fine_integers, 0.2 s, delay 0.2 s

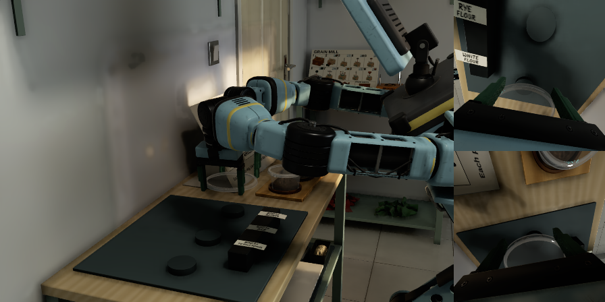R 611 4 906, 0 13 -99, -99 14 1, 93. L 629 134 907, -1 -12 -99, 99 -14 0, 93. Base. Camera 333 1322 1370, 22 -93 -28, -97 -22 -3
61057,436,90566,-19948,23103,1427,9316,62930,13409,90656,23042,20076,-1396,9312,0,0,0

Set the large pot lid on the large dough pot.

61229,13,92898,-19835,23000,1590,9201,62876,11833,92906,23053,19892,-1628,9180,2,-5,1
